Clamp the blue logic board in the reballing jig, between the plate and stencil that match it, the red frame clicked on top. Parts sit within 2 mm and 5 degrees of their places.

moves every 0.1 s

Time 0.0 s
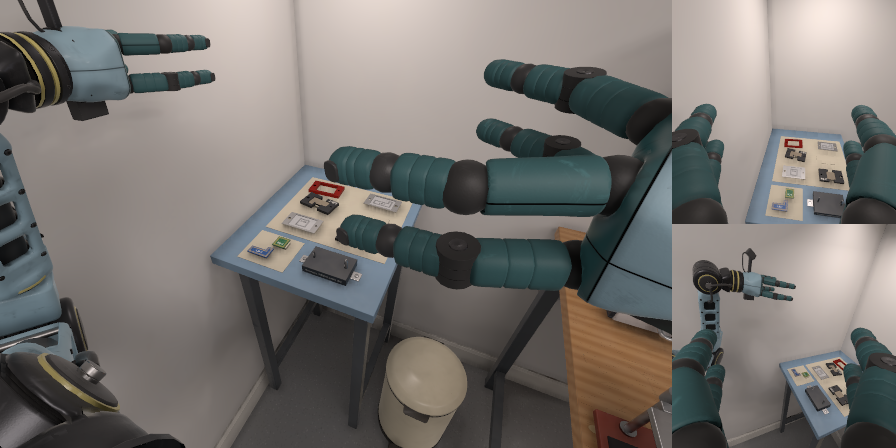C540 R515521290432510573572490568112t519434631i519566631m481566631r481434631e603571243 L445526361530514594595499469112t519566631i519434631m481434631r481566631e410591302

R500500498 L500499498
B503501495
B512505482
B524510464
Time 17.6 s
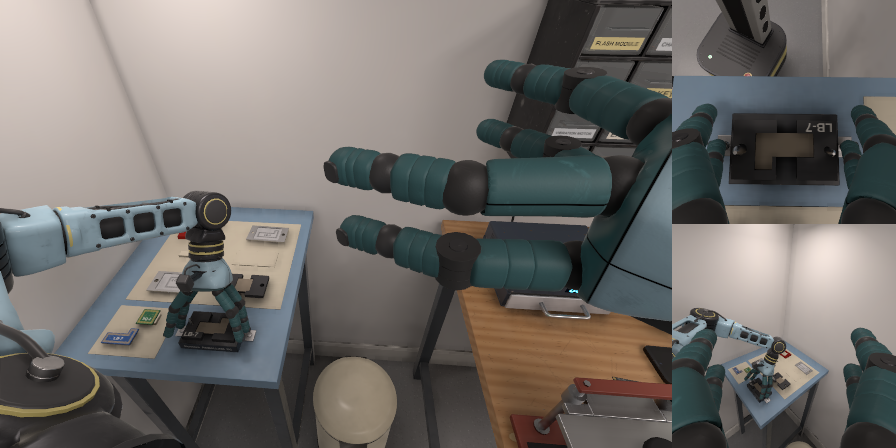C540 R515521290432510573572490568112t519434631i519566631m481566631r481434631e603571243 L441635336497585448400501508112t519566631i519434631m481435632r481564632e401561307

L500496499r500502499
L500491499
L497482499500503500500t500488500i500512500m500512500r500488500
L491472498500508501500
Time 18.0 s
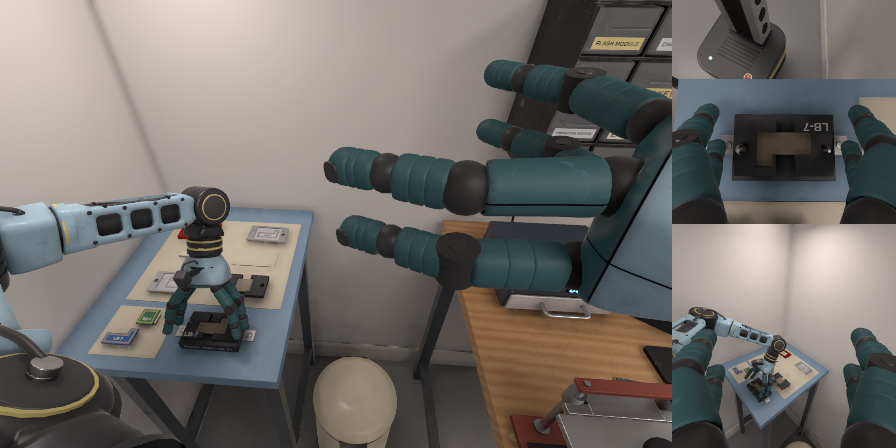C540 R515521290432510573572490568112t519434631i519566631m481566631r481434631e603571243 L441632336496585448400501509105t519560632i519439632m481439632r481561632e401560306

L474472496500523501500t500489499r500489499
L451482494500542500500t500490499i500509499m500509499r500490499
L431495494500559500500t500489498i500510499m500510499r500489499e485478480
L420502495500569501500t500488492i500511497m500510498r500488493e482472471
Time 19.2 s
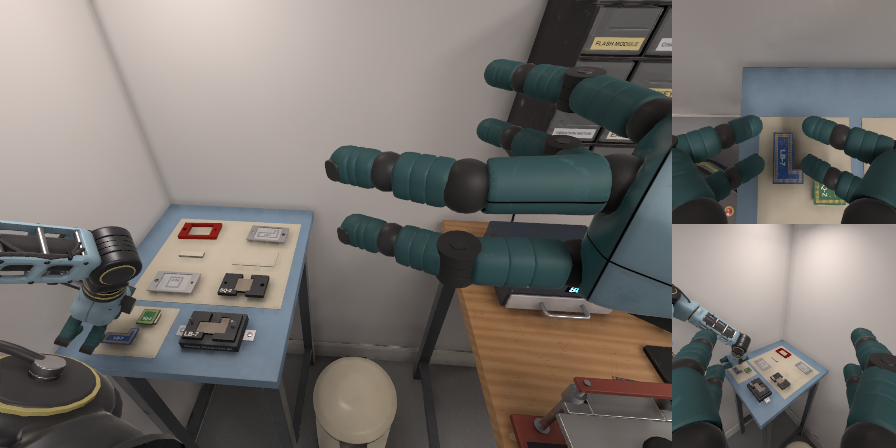C540 R515521290432510573572490568112t519434631i519566631m481566631r481434631e604571243 L390634336448586504508501600027t519521609i519478610m481477610r481521610e391536284

Li500504499m500504499r500497499
Li500502498
Lt500497498i500506497m500504497r500495497
Lt500499500i500502499m500502499r500498499
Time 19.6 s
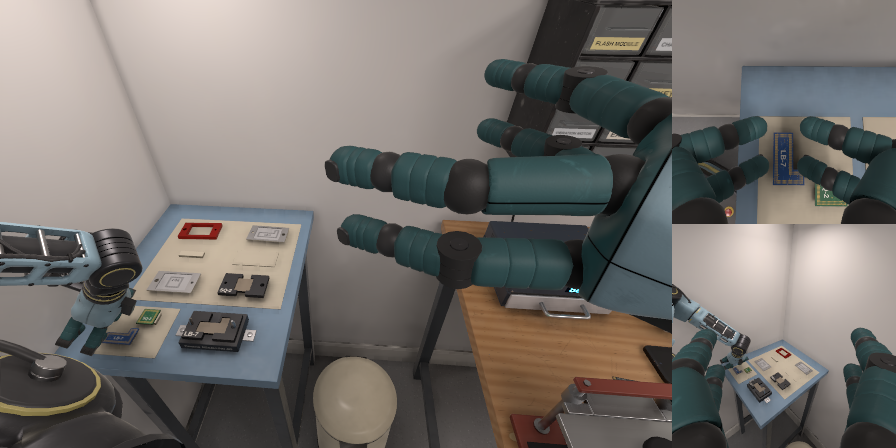C540 R515521290432510573572490568112t519434631i519566631m481566631r481434631e604571243 L390635336448586504508500600021t519518608i519481608m481481608r481518608e391536284

L500500499t500500501i500501501m500501501r500500501
L500503499m500500501
L499507498501500500500
L499513498r500501500
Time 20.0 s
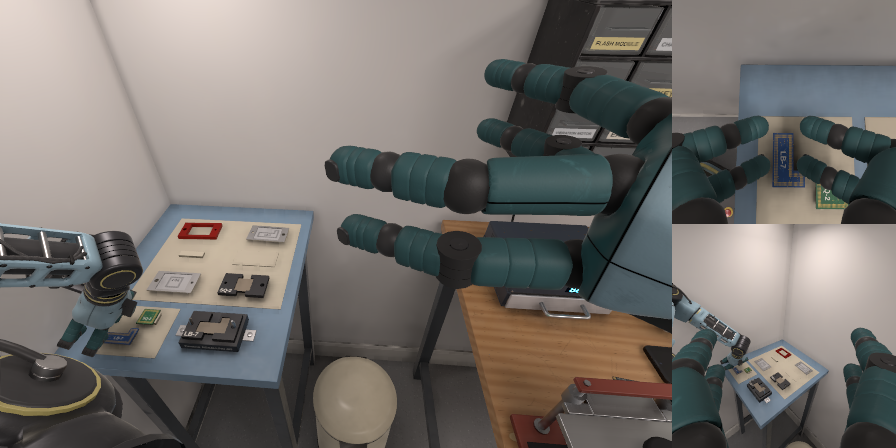C540 R515521290432510573572490568112t519434631i519566631m481566631r481434631e604571243 L390636336449586504508500600022t519519609i519481609m481481609r481519609e391537285

L499517498
L500517499
L500513499
L500507499
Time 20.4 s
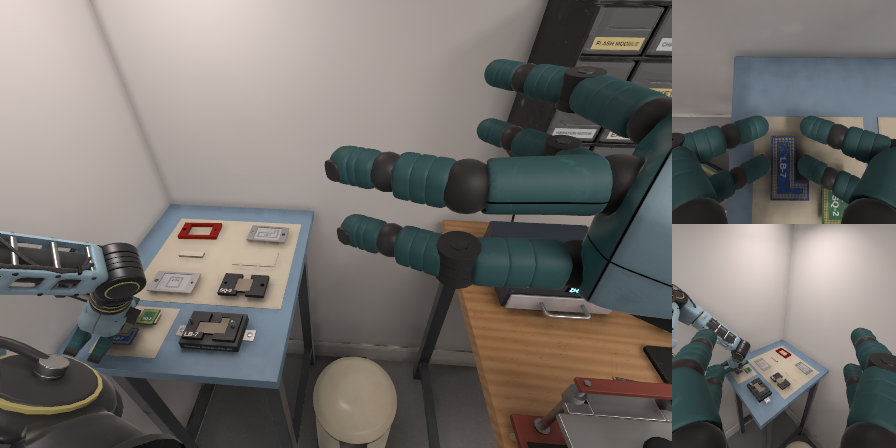C540 R515521290432510573572490568112t519434631i519566631m481566631r481434631e604571243 L390642336448586504508500600022t519519609i519481609m481481609r481519609e391539287

hold
hold
Lt500495500i500505500m500505500r500495500
hold
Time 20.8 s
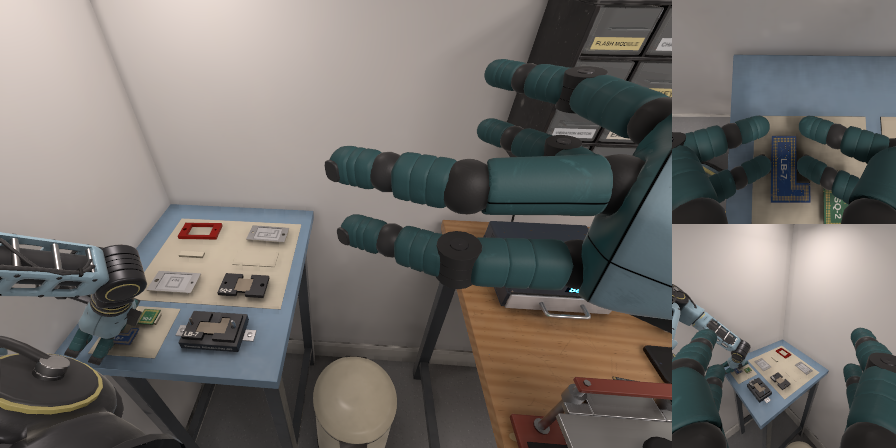C540 R515521290432510573572490568112t519434631i519566631m481566631r481434631e604571243 L390642336449586504508500600018t519517609i519483609m481483609r481518609e391539288

Lt500495500i500505500
Lt500495500i500505500m500505500r500495500
Lt500499500i500501500m500501500r500499500
Lt500497498i500504498m500504498r500496498
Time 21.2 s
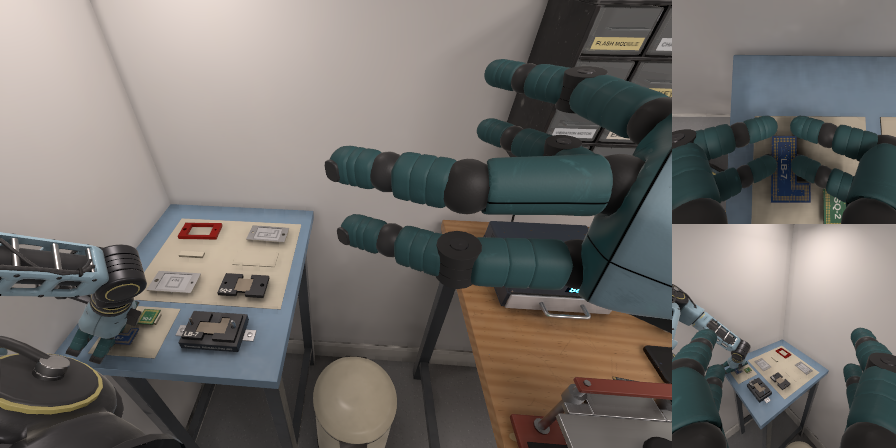C540 R515521290432510573572490568112t519434631i519566631m481566631r481434631e604571243 L390642336449586504508500600009t519512609i519487609m481486609r481514609e391539288

Lt500495496i500508494m500509494r500491494
Lt500492493i500513490m500513489r500486489
Lm500514489
Lt500496497i500506496
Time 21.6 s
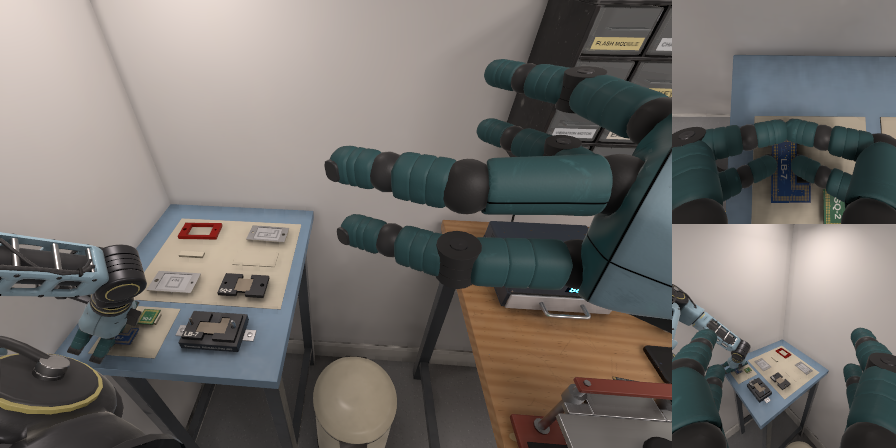C540 R515521290432510573572490568112t519434631i519566631m481566631r481434631e604571243 L390642336449586504508500600000t519507604i519496603m481487609r481514609e391539288

Lt500500501i500500501m500510493r500490493
Lt500504503i500495504m500505497r500495497
Lt500505503i500492504m500502498r500498498
L501495499i500494503
L501491499t500499499i500500499m500507495r500493495
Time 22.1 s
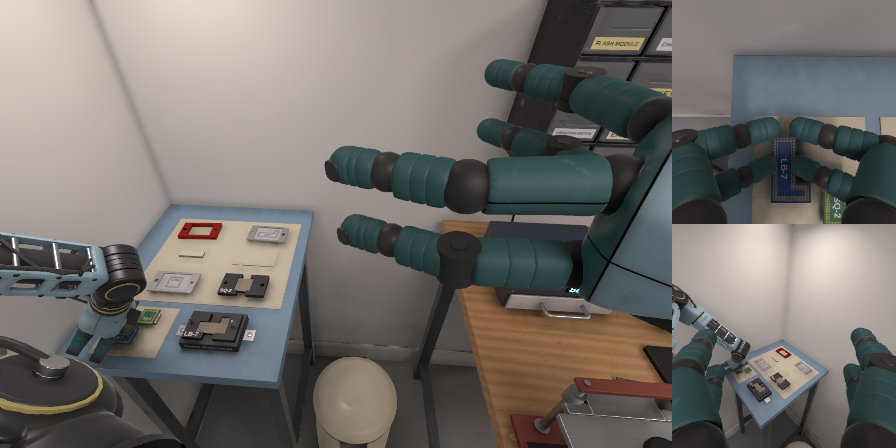C540 R515521290432510573572490568112t519434631i519566631m481566631r481434631e604571243 L390642336448586504508500600006t519512608i519489607m481486609r481514609e391539288

L500487499t500495496i500508494m500512491r500488491
L500487499t500492495i500511492m500514490r500486489
L500490499t500495497i500508495
Lt500498499i500503499m500512491r500487491
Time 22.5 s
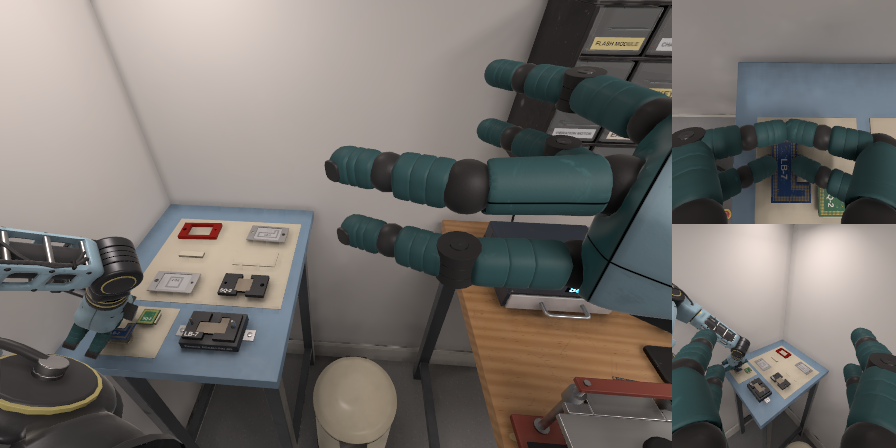C540 R515521290432510573572490568112t519434631i519566631m481566631r481434631e604571243 L390638336449586505508500600000t519507605i519495603m481487609r481514609e391537286

Lt500502502i500497502m500508495r500492495
Lt500505503i500493504m500503498r500497498
Lt500505503i500493504m500502499r500498499
Lt500502501i500497502m500504497r500495497
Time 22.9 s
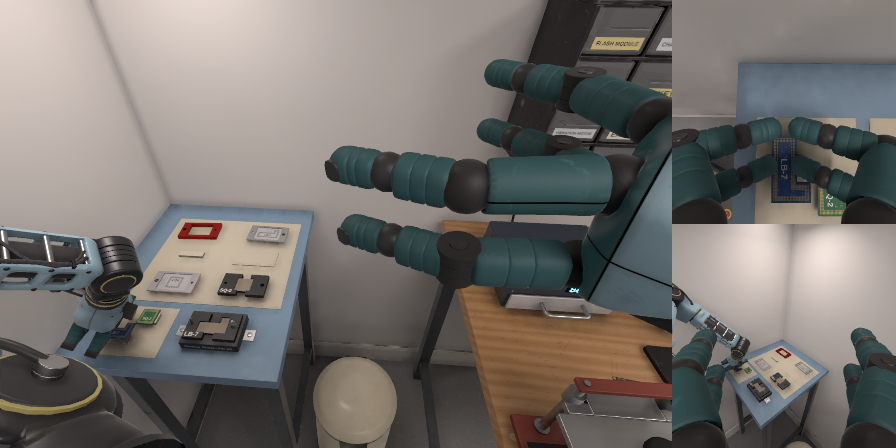C540 R515521290432510573572490568112t519434631i519566631m481566631r481434631e604571243 L390638336449586504508500600006t519511608i519490607m481487609r481514609e391537286

L501497498t500497498i500505497m500509494r500490494
L501493498t500493494i500510492m500514489r500486489
L505486499t500493495i500510492
L513479500t500496497i500506496
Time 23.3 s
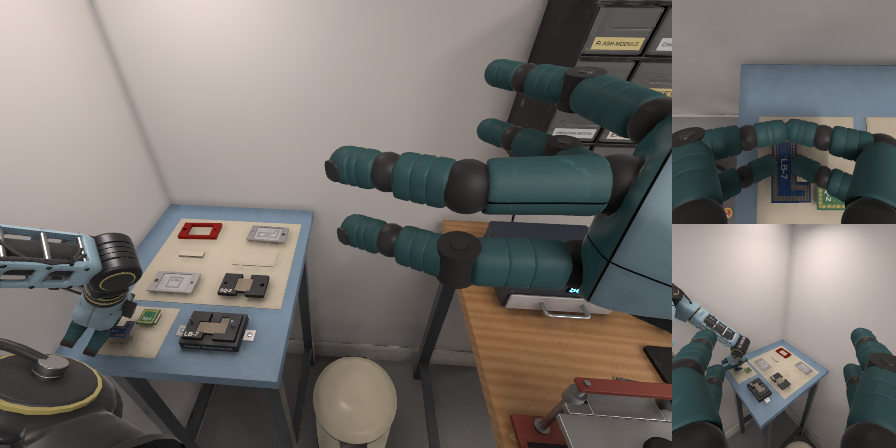C540 R515521290432510573572490568112t519434631i519566631m481566631r481434631e604571243 L390635336449586504508500600000t519507604i519495603m481487609r481514609e391536285

L528478501t500500501i500500501m500510493r500490493e499502498
L545484502t500504503i500495504m500505497r500494497
L559492503500500499500t500506504i500492505m500502499r500498499
L569497504i500494504
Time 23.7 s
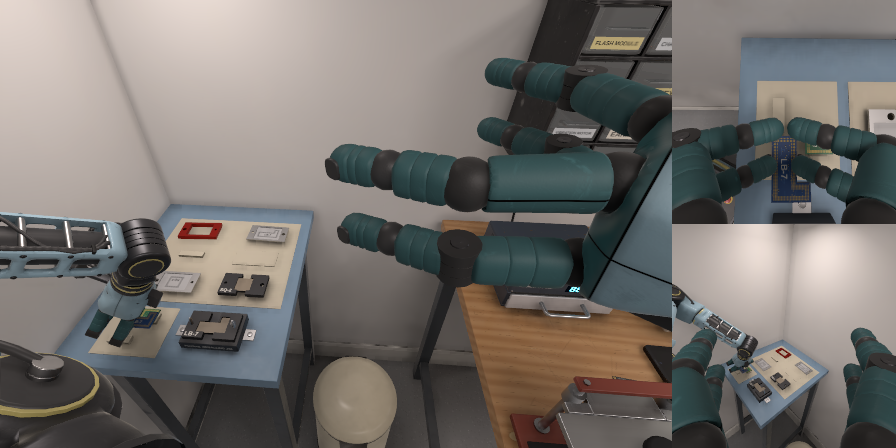C540 R515520290432510573572490568112t519434631i519566631m481566631r481434631e604571243 L405630337449586505508499600004t519511607i519491607m481487609r481514609e391538287

L572499504t500499499i500501499m500507495r500493495
L571499503t500494496i500508494m500512492r500488491
L563502502t500492494i500511491m500514489r500486489
L550507501t500494496i500508494
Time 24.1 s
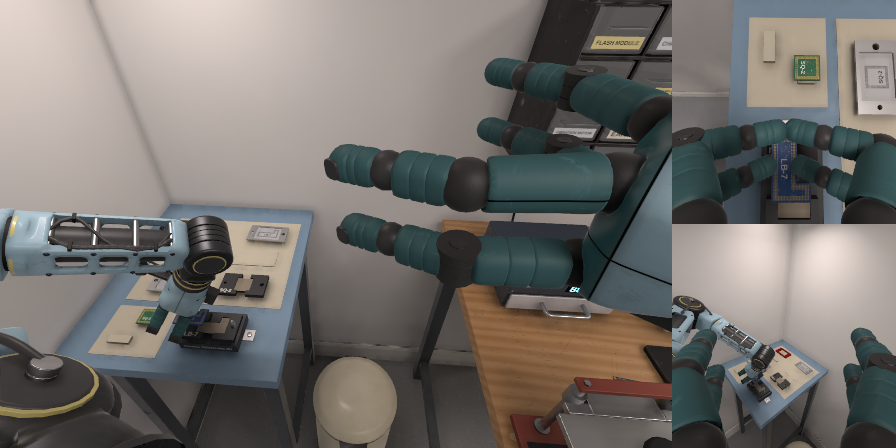C540 R515520290433510573572490568112t519434631i519566631m481566631r481434631e603571243 L428630338449586505508499600000t519507604i519495603m481487609r481514609e395551299

L533511501t500498499i500503499m500512491r500487491
L517513500t500502502i500497503m500508495r500492495
L506511499t500506504i500493505m500503499r500497498
Li500493504m500502499
